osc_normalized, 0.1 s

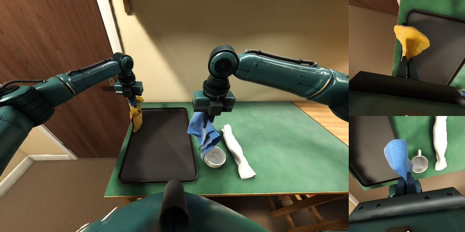R 406 -113 1013, -1 0 -100, 0 -100 0, 4. L 599 204 953, 4 4 -100, -2 -100 -4, 4. Base. Head 0 42. Camera 113 0 1313, 74 0 -67, 0 -100 0

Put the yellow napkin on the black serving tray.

[0.000, 0.000, 0.000, 0.000, 0.000, 0.000, 1.00, 0.001, -0.018, -0.039, 0.021, -0.007, 0.001, 1.00, 0.000, 0.000, 0.000, 0.000, 0.000]
